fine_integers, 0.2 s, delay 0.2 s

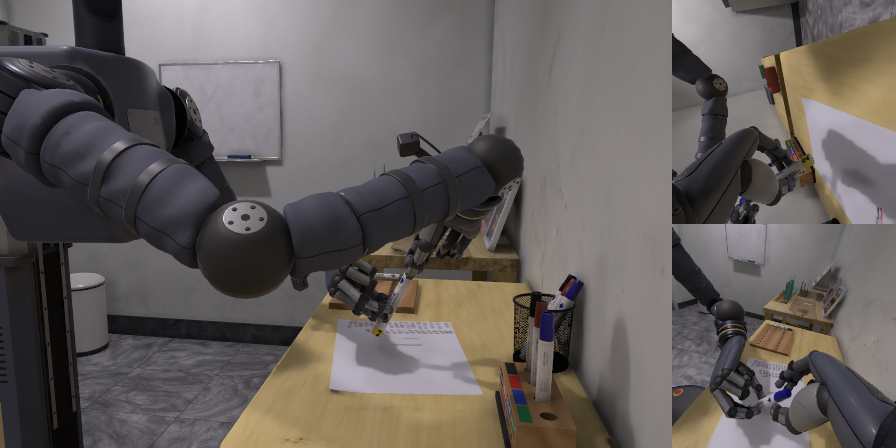R 531 -51 158, -43 17 -89, 18 98 9, 21, tips 15 29 124, 24 64 126, 6 64 125, -10 40 66, -21 39 60. L 489 -34 86, 84 -29 -46, 32 95 -1, 10, tips 15 -35 124, 23 -59 125, 7 -60 125, -10 -43 56, -22 -41 51. Base. Camera 473 -866 354, -7 98 -16, 100 7 0
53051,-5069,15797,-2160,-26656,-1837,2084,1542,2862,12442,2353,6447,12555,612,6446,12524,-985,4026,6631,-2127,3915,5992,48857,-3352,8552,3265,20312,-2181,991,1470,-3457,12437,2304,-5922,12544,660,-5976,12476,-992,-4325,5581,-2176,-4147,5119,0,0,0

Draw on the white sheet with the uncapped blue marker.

53112,-5052,15780,-2165,-26664,-1843,0,1550,3638,12440,2356,5465,12561,612,5573,12523,-987,4024,6638,-2099,3920,6002,48828,-3376,8574,3265,20310,-2183,0,1970,-6257,11237,2077,-4434,11962,562,-4705,11890,-1004,-4353,5556,-2138,-4147,5123,2,0,-2
